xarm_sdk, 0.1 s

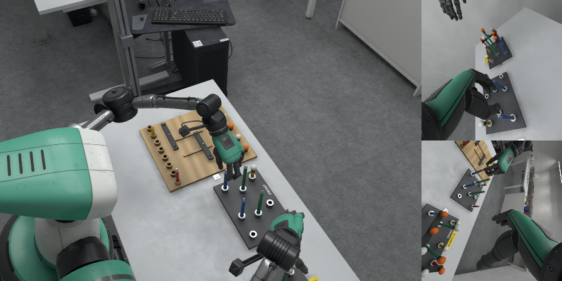R 540 -309 328, 46 -27 -84, 31 94 -13, 96, tips 15 -12 123, 21 106 124, 4 106 125, -13 107 122, -28 104 102. L 542 36 188, 0 -2 -100, -17 99 -2, 32, tips 15 -24 124, 24 -70 126, 6 -70 125, -10 -40 66, -21 -39 60. Base. Camera 180 -571 1211, 29 56 -78, 89 -45 1
right.set_servo_cartesian([540.4, -309.2, 328.3, -171.0, 31.3, 166.4])
right.set_gripper_position(850)
right.move_thumb(15.0, -12.0, 123.1)
right.move_index(21.1, 105.6, 124.2)
right.move_middle(4.0, 106.3, 125.3)
right.move_ring(-12.5, 106.7, 121.6)
right.move_little(-28.1, 104.4, 102.2)
left.set_servo_cartesian([542.4, 36.1, 187.6, -178.7, -0.2, -170.3])
left.set_gripper_position(282)
left.move_thumb(14.8, -23.5, 124.4)
left.move_index(23.8, -70.3, 125.7)
left.move_middle(6.0, -70.4, 125.4)
left.move_ring(-9.8, -40.2, 66.0)
left.move_little(-21.1, -39.3, 59.8)
base.move(0.0, 0.0, 0.0)

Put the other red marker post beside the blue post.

right.set_servo_cartesian([540.3, -309.3, 328.8, -170.9, 31.3, 166.4])
left.set_servo_cartesian([507.1, 81.4, 175.8, -179.2, -0.7, -170.5])
left.move_thumb(14.9, -22.8, 124.4)
left.move_little(-21.6, -39.3, 59.1)
base.move(0.0, -0.1, 0.0)
